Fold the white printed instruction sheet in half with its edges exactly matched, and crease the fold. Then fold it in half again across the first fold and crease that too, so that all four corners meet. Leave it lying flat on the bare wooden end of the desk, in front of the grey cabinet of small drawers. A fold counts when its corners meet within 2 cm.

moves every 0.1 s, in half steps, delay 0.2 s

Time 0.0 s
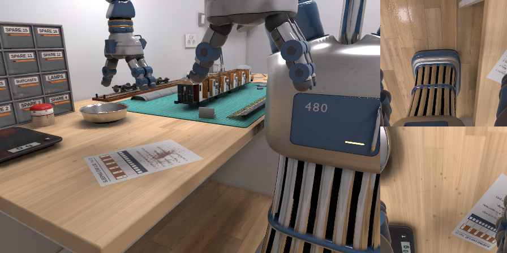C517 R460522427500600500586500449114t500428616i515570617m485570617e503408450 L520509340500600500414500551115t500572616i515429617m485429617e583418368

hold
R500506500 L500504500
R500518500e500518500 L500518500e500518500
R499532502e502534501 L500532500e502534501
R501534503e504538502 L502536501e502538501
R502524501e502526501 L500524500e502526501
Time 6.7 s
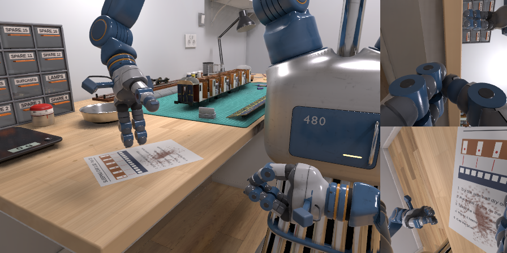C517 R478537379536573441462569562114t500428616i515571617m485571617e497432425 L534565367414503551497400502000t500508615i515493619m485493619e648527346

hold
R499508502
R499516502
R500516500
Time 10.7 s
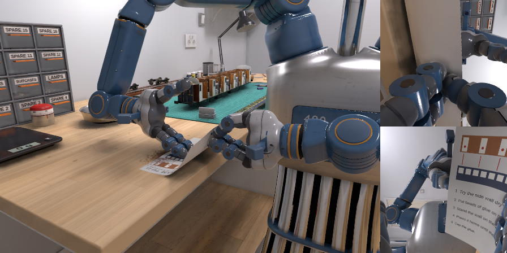C517 R497538388586502449498600501114t500428616i515569618m485570618e484468430 L516544377415513551488401507000t500508615i515493619m485493619e632509333

Rm500506496 L475494515491500482500
L473496514489500481500
L475498515487500481500
L475502515486500478500
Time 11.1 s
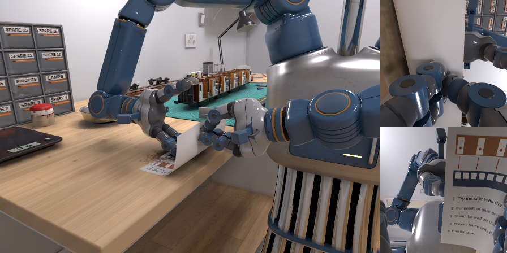C517 R497538388586502449498600501114t500428616i515570617m485570618e484468430 L511542380418527550476404514000t500508615i515493619m485493619e622497330

L474502517487500476500
Rm501506497 L474504517485500475500
Ri501505497 L475506515485500475500
L476506513485500475500
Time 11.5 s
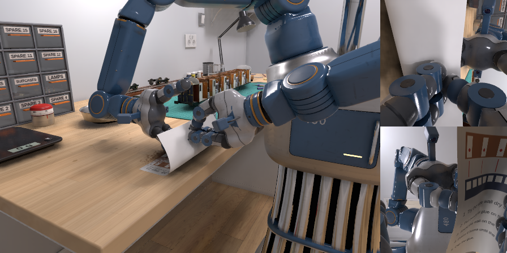C517 R497538388586502449498600501114t500428616i515570617m485570617e484468430 L505542384424546546461411523000t500508615i515493619m485493619e606478332

L478506514483500474500
L478506514485500475500
Ri500505498 L485502508492500485500
hold
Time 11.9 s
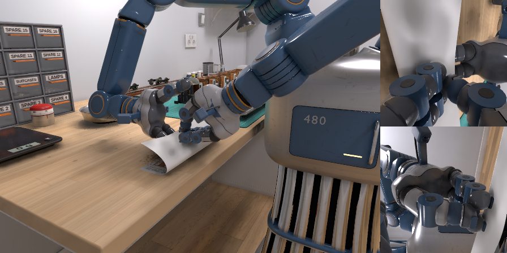C517 R497538388586502449498600501114t500428616i515570617m485570617e484468430 L500544387435564540445423533000t500508615i515493619m485493619e589459343

Rm500506497
hold
hold
R502500501m500506498
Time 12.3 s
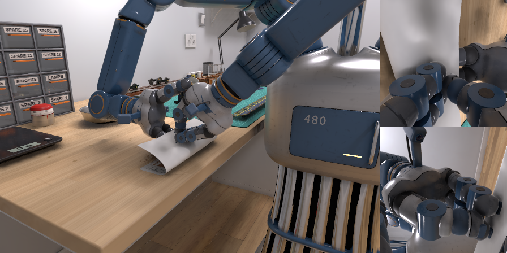C517 R497538388586502449498600501114t500428616i515570617m485571617e484468430 L499544387437568538442427535000t500508615i515493619m485493619e587456345

R502496501
R500494500
R500492500
Rm500503498
